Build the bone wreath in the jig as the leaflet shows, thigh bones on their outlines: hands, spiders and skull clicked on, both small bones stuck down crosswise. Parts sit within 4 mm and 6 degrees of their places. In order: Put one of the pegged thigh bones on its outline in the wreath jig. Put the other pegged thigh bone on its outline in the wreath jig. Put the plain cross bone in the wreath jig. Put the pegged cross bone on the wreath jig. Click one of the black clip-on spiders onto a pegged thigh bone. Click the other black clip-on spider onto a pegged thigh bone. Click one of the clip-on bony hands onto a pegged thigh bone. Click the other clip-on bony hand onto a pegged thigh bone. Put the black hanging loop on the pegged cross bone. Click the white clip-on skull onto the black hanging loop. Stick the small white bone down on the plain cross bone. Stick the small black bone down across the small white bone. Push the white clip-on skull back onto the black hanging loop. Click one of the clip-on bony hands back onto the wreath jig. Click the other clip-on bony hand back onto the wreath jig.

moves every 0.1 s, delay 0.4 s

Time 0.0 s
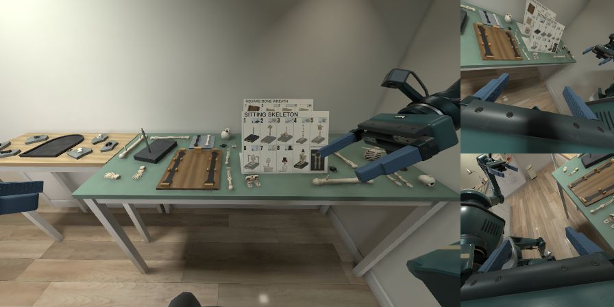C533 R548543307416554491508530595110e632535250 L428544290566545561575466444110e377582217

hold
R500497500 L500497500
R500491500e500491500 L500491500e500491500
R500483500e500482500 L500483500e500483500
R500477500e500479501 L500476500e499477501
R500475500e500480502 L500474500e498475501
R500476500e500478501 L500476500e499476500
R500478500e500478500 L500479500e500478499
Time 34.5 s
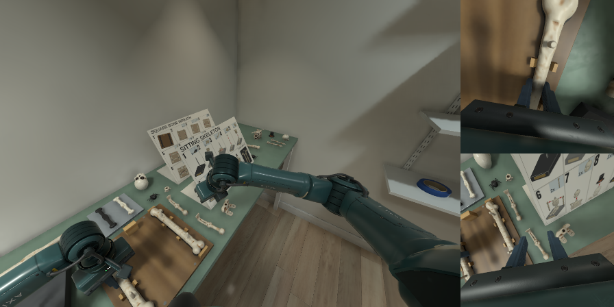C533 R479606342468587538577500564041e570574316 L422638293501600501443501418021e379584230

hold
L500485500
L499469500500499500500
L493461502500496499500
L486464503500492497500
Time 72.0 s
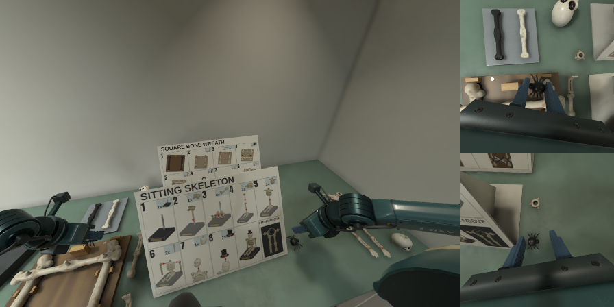C533 R558624325477590537584500554048e629543269 L393620314499590544600500502030e369565219

L490498479500480500500
L489498479500481500500
L489498479499481500500
L490498479499481500500
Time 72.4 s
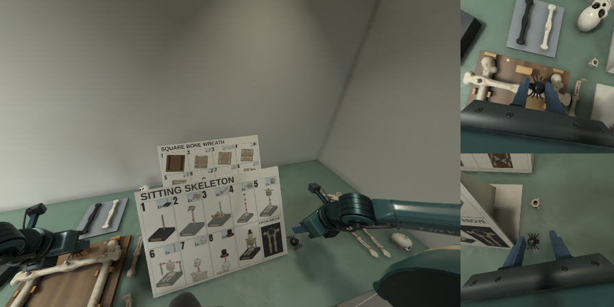C533 R558624325477590537584500554048e629543269 L389619306487590542595500530030e368560213

L490498479500481501500
L490498479500481501500
L490498479500480500500
L491498479500480500500
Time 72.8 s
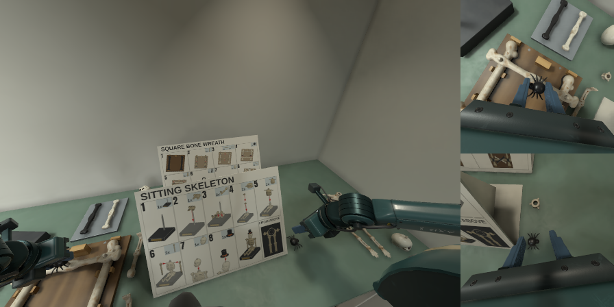C533 R558624325477590537584500554048e629543269 L384619296476590536583500556030e368555209

L491498478500481500500
L491498478500481500500
L491498478500481500500
L491498478500481500500
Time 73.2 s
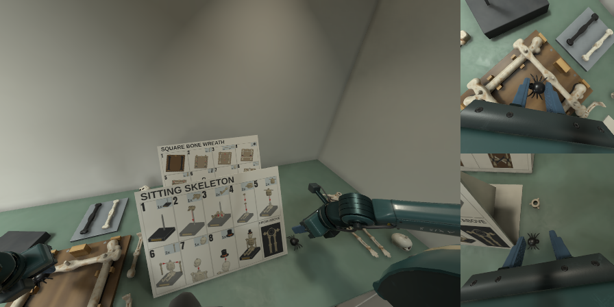C533 R558624325477590537584500554048e629543269 L380618287466590528563500577030e367551206

L491498478500481500500
L491498478500481500500
L491498478500481500500
L491498478500481500500
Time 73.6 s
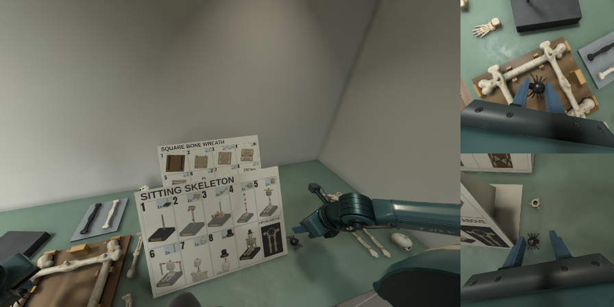C533 R558624325477590537584500554048e629543269 L376617278460590517539500592030e368546203

L491498478499481500500
L492499478499481500500
L493503480500482501500
L494508483500485501500
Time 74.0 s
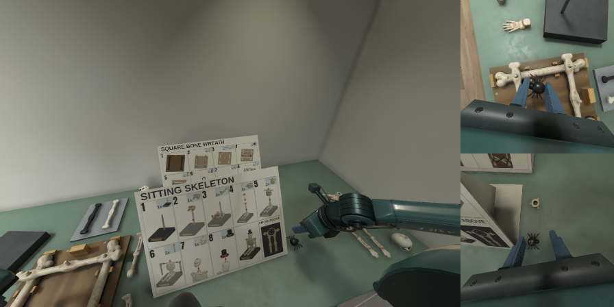C533 R558624325477590537584500554048e629543269 L372616268457590505511500599030e368540201

L496513489500491500500
L498514495500496500500
L500510499
hold
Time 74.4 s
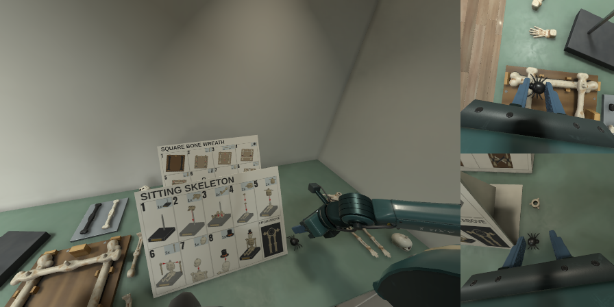C533 R558624325477590537584500554048e629543269 L369616259457590492483500599030e369536199

L500501500
hold
hold
hold
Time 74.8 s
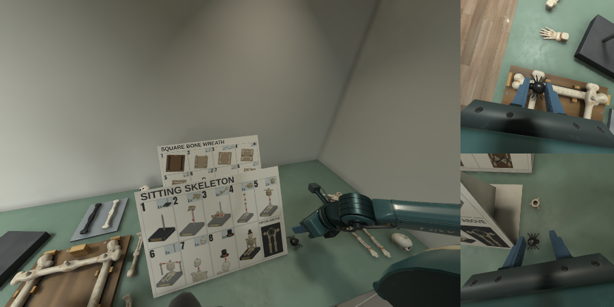C533 R558624325477590537584500554048e629543269 L368621256457590488474500597030e369537200

L500506499500501499500
L500512499501502499500
L500513499
L500509500
L501507500
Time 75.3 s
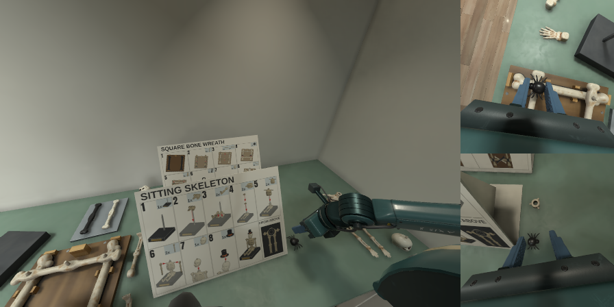C533 R558624325477590537584500554048e629543269 L367622256457590489475500597030e368537200

L500506500
L500505500
hold
hold
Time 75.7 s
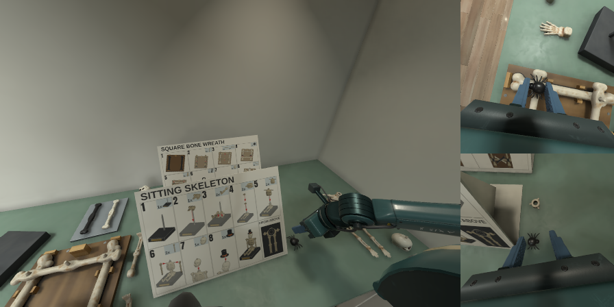C533 R558624325477590537584500554048e629543269 L368626256458590490476499597030e368539200

hold
L499506500
L498510499
L498515499
L497519499
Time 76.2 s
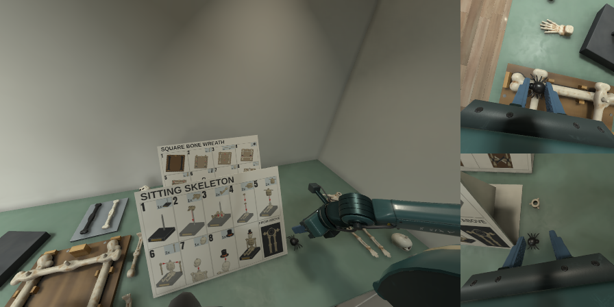C533 R558624325477590537584500554048e629543269 L368628256458590490476499597030e368540201

R498500501500500500500 L497519499
L497518499500500497500
hold
L497517499
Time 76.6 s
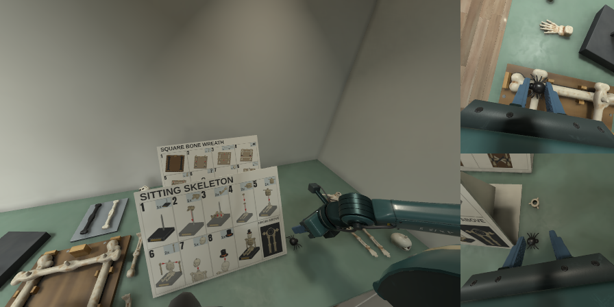C533 R558624325476590537584500554048e628543269 L367628256457590490476499597030e367541201

hold
hold
L499509500
L501502500
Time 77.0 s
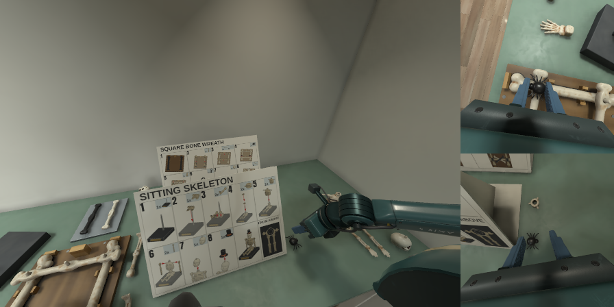C533 R558624325476590537584501554048e628543269 L366629256457590490476500597030e367542201

L501499500
L501497500
L501496501
L500497501
hold
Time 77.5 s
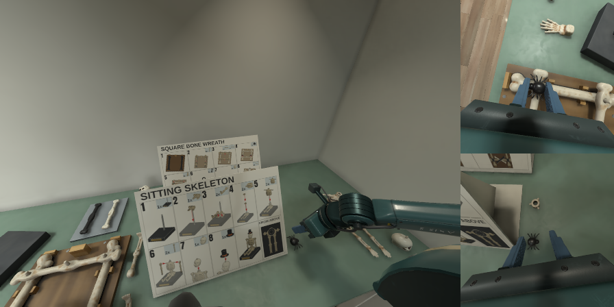C533 R559624325476590537584500554048e629543268 L368628256458590489476500597030e368541201

L500499500
hold
hold
L500502500
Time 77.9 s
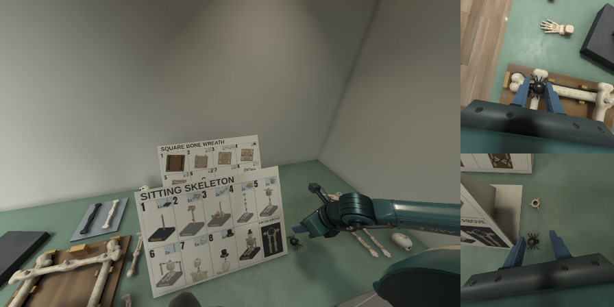C533 R558624325476590537584500554048e629543268 L368628256458590490476500597030e368540201

L500503500
L500504500
L500503500500500500516
L501502500
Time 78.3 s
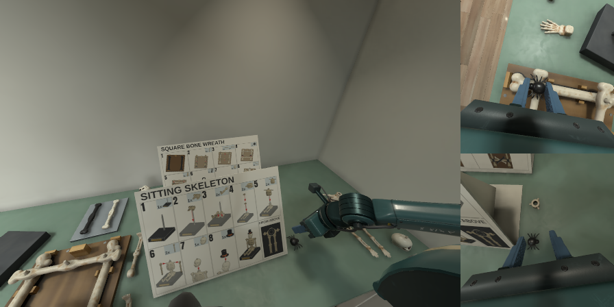C533 R558624325476590537584500554048e629543268 L368627256458590490476500597030e368540200

hold
hold
hold
hold
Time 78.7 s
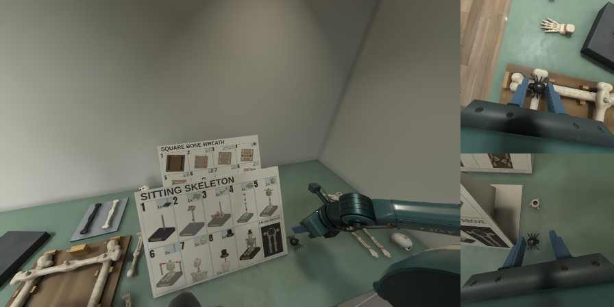C533 R558624325476590537584500554048e629543268 L368629256458590490476500597039e368541201

R496509496 L500486500
R493518492 L500471501500501500500
R492524491 L505462507500505500500
R494525492 L510460513501509500500
R496523495501500500500 L514466519501513501500
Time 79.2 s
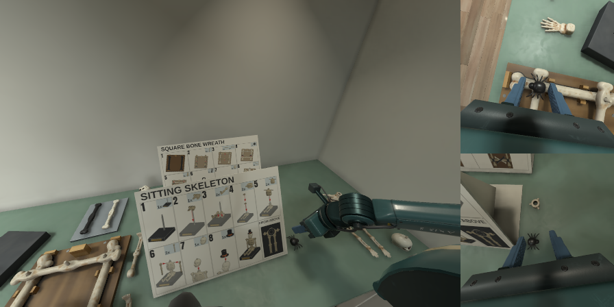C533 R558624325476590537584500554048e629543269 L368628256459590490476500597046e368541201

R498520497 L517473523500516501500
R499516499 L519477525500518501500
R500512500500500500460 L519478525500518501500
R500506500500500500460 L519478525500518501500
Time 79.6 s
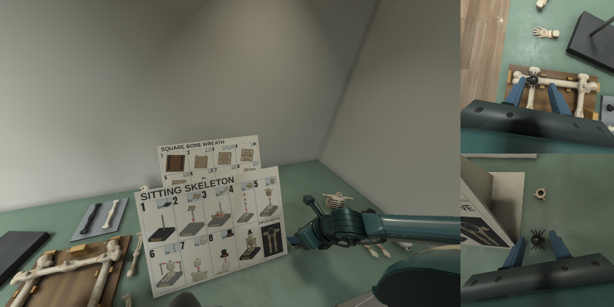C533 R555634321476590537584500554048e628549272 L370612260457590495486499599046e369533198

R500502500500500500460 L520478525500518500500
R501501501500500499461 L520478525501518500500
L520478525501517501500
L520478525501517501500
